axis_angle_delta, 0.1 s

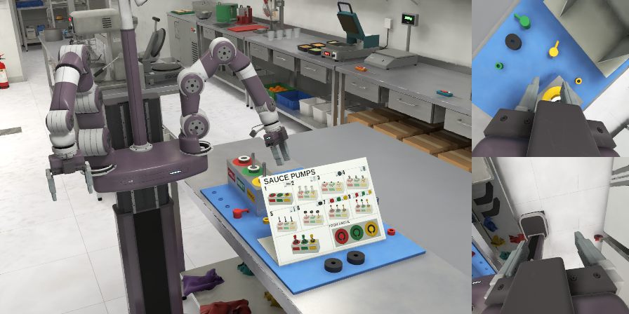R 359 -311 345, 0 0 -100, 0 -100 0, 94. L 184 501 223, 28 19 -94, 55 -84 0, 44. Base. Camera 1902 -414 1023, -86 36 -37, 40 92 -4

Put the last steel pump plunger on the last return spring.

right position: -0.5 0.0 0.1; rotation: 0.03 -1.00 -0.01 0.2
left position: -0.5 0.0 0.1; rotation: -0.08 -0.99 0.07 0.2
base: 1.7 0.0 0.0
